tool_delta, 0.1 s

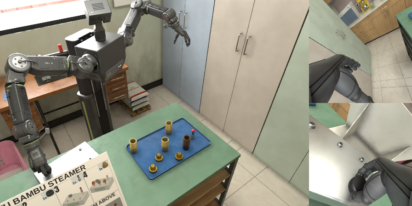R -494 837 598, -1 100 1, 55 1 -83, 31, tips 13 16 104, 21 59 105, 5 60 106, -8 34 52, -17 33 47. L 171 634 1458, 0 100 0, -89 0 45, 81, tips 13 10 103, 18 -89 104, 3 -90 105, -11 -90 102, -24 -88 86. Base. Camera 929, -1 62 79, 100 2 0

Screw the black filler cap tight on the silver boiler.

R501500499499500520485t503532489i497480494m499479492r500500498l500500499 L500499500500500500500 B500500500
